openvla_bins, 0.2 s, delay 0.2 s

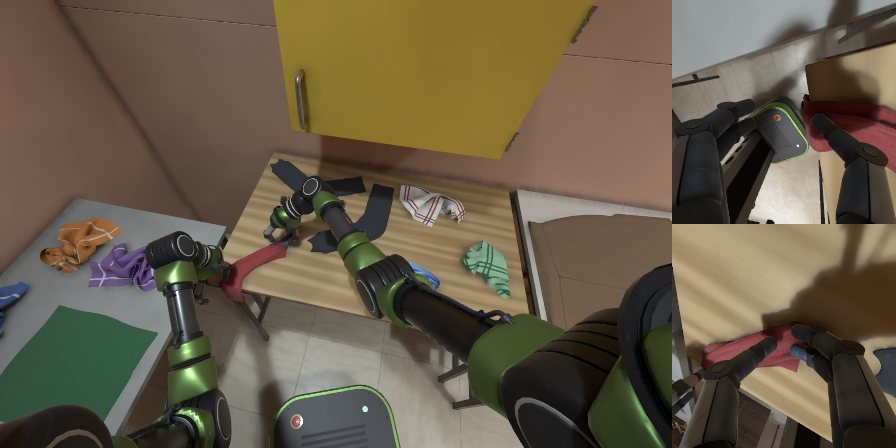R -182 55 933, -30 62 72, 91 -3 41, 14, tips 0 -16 146, 12 17 147, -12 13 146. L -351 185 829, -13 73 67, 52 -53 67, 62, tips 0 40 146, 12 -38 146, -12 -39 146. Base. Head -9 54. Camera 1595, 0 -58 -82

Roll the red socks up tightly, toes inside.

130 125 130 128 127 124 40 128 128 128 128 127 128 128 129 128 128 128 128 128 128 128 116 128 128 128 128 128 128 128 128 128 128 128 128 128 128
